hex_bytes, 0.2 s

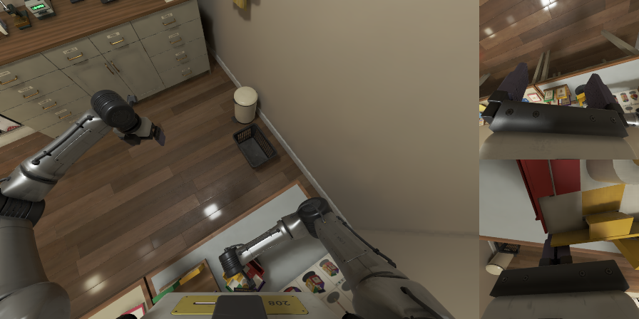R -11 847 -136, 9 99 -8, -63 0 -77, 2. L -326 542 278, 0 100 0, 100 0 0, 94. Base. Camera 985, 0 94 35, 100 0 0

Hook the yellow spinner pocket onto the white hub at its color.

7E17FE864800800800FFF800800800800800800000800800800
